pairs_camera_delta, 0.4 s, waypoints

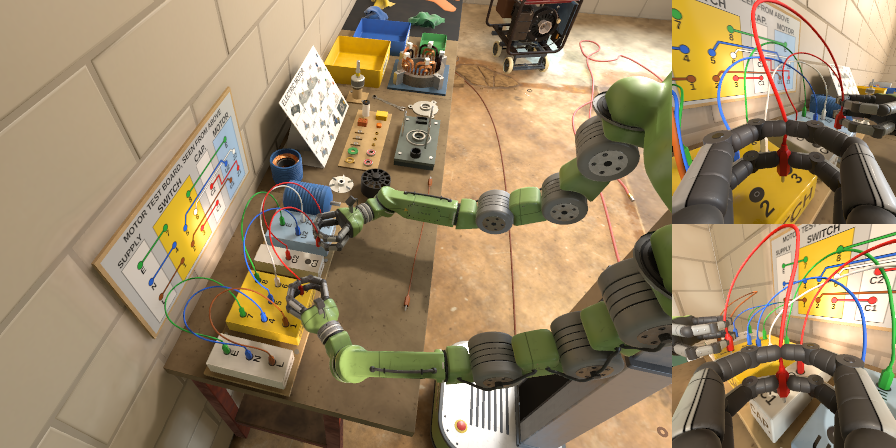R -58 39 1156, -85 42 -31, -52 -64 57, 0, tips 18 -9 130, 18 4 131, -18 10 130, -18 -14 130. L -96 154 1056, -51 -64 57, 86 -40 32, 0, tips 19 6 131, 18 -4 130, -18 -12 129, -18 12 129. Base. Camera 1042, -1 -65 -76

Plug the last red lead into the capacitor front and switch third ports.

R: position x=-34 y=+35 z=-11 rotation rx=-0.3 ry=-1.0 rz=+1.5 thumb thumb_x=+0 thumb_y=+16 thumb_z=-11 index index_x=+0 index_y=-25 index_z=-21 middle middle_x=+0 middle_y=-24 middle_z=-17 ring ring_x=+0 ring_y=+25 ring_z=-17 | L: position x=-14 y=-20 z=+33 rotation rx=+0.1 ry=-0.5 rz=+0.1 thumb thumb_x=+0 thumb_y=-24 thumb_z=-22 index index_x=+0 index_y=+34 index_z=-35 middle middle_x=+0 middle_y=+33 middle_z=-29 ring ring_x=+0 ring_y=-34 ring_z=-30 | base forward=+0 left=+0 turn_left=+0.0
